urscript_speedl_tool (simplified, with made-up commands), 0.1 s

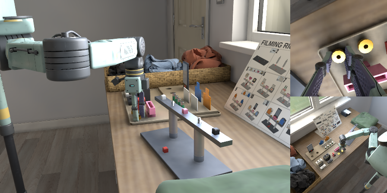R -46 350 930, 0 100 0, 24 0 97, 27. Base. Camera 376, -1 29 96, 100 5 0

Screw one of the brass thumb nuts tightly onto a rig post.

speedl(in_tool([0.000, 0.000, -0.039, 0.00, 0.00, 0.00]), a=5)
rq_move(217)
set_base([0.000, 0.000, 0.00])
